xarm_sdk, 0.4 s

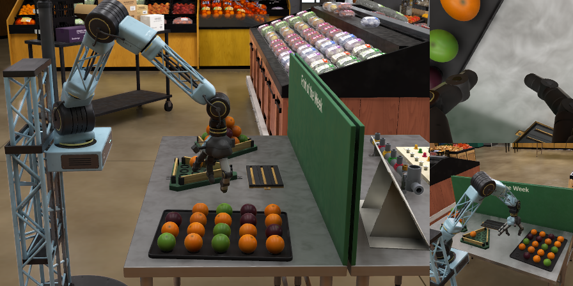R 601 -290 101, -1 3 -100, -41 91 3, 67, tips 0 -46 176, 30 124 157, 0 44 178, -30 125 157. Base. Camera 487 -2325 845, 5 96 -28, 100 -5 -1
arm.set_servo_cartesian([600.5, -290.1, 101.1, 178.0, 0.2, -155.6])
arm.set_gripper_position(375)
arm.move_thumb(0.0, -46.5, 176.1)
arm.move_index(30.3, 124.3, 156.9)
arm.move_middle(0.0, 43.9, 178.2)
arm.move_ring(-30.3, 124.9, 156.8)
base.move(0.0, 0.0, 0.0)

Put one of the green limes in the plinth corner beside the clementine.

arm.set_servo_cartesian([615.0, -375.9, 99.7, 180.1, 0.1, -157.3])
arm.set_gripper_position(377)
arm.move_thumb(0.0, -46.9, 176.1)
arm.move_index(30.3, 123.9, 157.4)
arm.move_middle(0.0, 44.1, 178.2)
arm.move_ring(-30.3, 124.2, 156.7)
base.move(-0.1, 0.0, 0.0)
